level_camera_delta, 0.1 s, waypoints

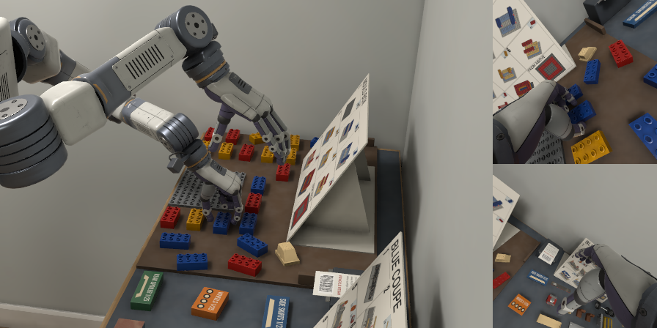R 15 519 1073, 0 100 0, 98 0 -18, 96, tips 15 -12 123, 21 106 124, 4 106 125, -13 107 122, -28 104 102. L -33 848 1390, 0 100 0, -99 0 15, 24, tips 15 -19 124, 15 -74 126, 7 -44 74, -10 -40 66, -22 -39 60. Base. Camera 1742, 1 45 89, 100 -2 0

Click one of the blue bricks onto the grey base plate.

R500500500 L500503500499499500496t500496500i500505500m500501500r500500500l501500500
